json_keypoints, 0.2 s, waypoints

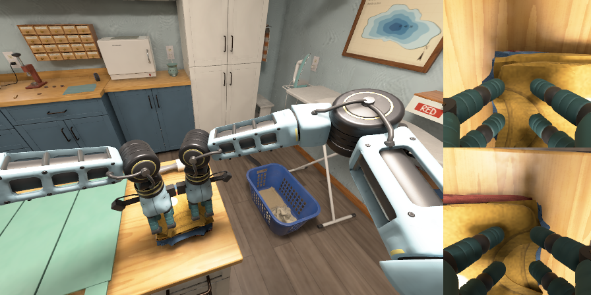R 444 -54 934, -1 5 -100, -100 -4 0, 22, tips 19 -19 131, 19 19 131, -19 19 132, -19 -19 131. L 441 42 933, 0 -5 -100, 100 5 0, 22, tips 19 19 132, 19 -19 131, -19 -19 132, -19 19 131. Base. Camera 137 -26 1387, 76 -24 -60, -30 -95 0
{"right": {"points": [445.0, -60.3, 1054.0, 465.3, -52.9, 934.1, 423.2, -54.6, 934.3], "thumb": [18.7, -19.1, 131.2], "index": [18.6, 19.3, 131.1], "middle": [-18.6, 19.1, 131.5], "ring": [-18.6, -19.0, 131.0]}, "left": {"points": [441.2, 47.5, 1052.9, 462.0, 43.1, 932.9, 420.3, 41.1, 933.0], "thumb": [18.9, 19.0, 131.5], "index": [18.6, -18.9, 131.5], "middle": [-18.6, -19.2, 131.6], "ring": [-18.6, 19.4, 131.0]}, "base": [0.0, 0.0, 0.000]}

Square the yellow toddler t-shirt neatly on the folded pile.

{"right": {"points": [446.2, -60.3, 1043.4, 466.6, -52.9, 923.5, 424.2, -54.6, 923.7], "thumb": [19.1, -19.1, 131.2], "index": [18.6, 19.4, 131.0], "middle": [-18.6, 19.2, 131.6], "ring": [-18.6, -19.3, 131.1]}, "left": {"points": [442.4, 47.5, 1042.3, 463.0, 43.0, 922.3, 421.6, 41.0, 922.5], "thumb": [18.9, 18.9, 131.5], "index": [18.6, -18.7, 131.5], "middle": [-18.6, -18.9, 131.5], "ring": [-18.6, 19.1, 131.2]}, "base": [0.0, -0.1, 0.000]}
